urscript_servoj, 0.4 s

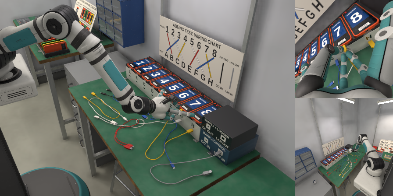R joints 44 59 90 116 44 32, 697 -388 117, 89 2 -45, -45 0 -89, 10, tips 0 -13 146, 112 -36 130, 8 10 147, -8 10 147, -113 -37 129. Torso joints 737. Base. Camera 83 -1174 861, 42 71 -57, 86 -51 -1
servoj([0.7602, 1.0226, 1.5630, 2.0197, 0.7684, 0.5666])
rq_move(239)
set_thumb([0.000, -0.013, 0.146])
set_index([0.112, -0.036, 0.130])
set_middle([0.008, 0.010, 0.147])
set_ring([-0.008, 0.010, 0.147])
set_little([-0.113, -0.037, 0.129])
set_torso([0.737])
set_base([0.000, 0.000, 0.0000])

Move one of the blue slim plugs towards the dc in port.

servoj([0.7440, 0.8884, 1.5956, 1.6839, 0.5677, 0.8973])
rq_move(221)
set_thumb([0.000, -0.020, 0.146])
set_index([0.112, -0.037, 0.130])
set_middle([0.011, 0.016, 0.147])
set_ring([-0.012, 0.016, 0.147])
set_little([-0.112, -0.037, 0.129])
set_base([0.000, 0.000, -0.0001])
